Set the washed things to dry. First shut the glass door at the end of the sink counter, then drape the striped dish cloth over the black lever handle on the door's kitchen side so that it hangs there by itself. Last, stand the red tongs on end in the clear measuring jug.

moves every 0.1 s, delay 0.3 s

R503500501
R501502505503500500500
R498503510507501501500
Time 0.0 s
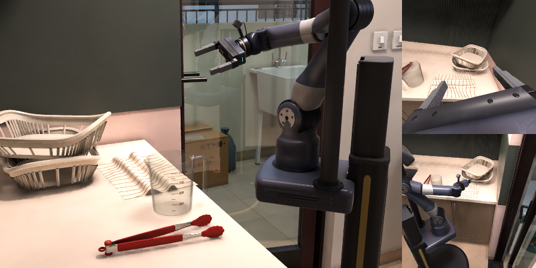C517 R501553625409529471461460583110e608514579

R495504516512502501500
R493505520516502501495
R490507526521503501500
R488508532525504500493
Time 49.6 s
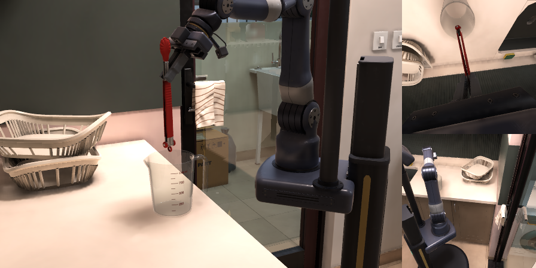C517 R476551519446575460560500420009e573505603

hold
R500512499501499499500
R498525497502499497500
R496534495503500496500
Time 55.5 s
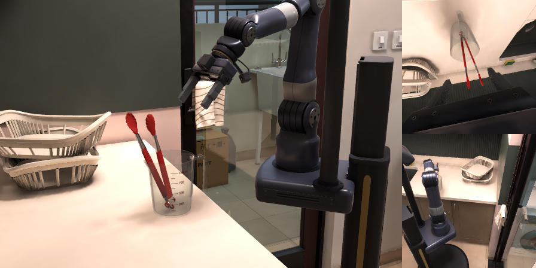C517 R492568531445573460559500419087e585504615

done
